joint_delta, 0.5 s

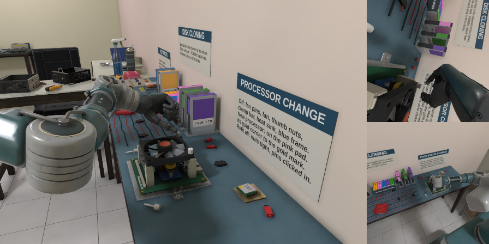R joints 74 39 -84 115 13 -79 13, 615 -94 116, 61 -58 -54, 69 73 0, 13, tips 15 27 124, 15 66 125, 7 43 74, -10 40 66, -22 40 59. Torso joints 607. Base. Camera 371 -773 429, 34 86 -38, 93 -37 -1

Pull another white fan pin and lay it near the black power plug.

R474497488488463513513501t500500500i500501500m500500500r500500500l500500500 B500500500
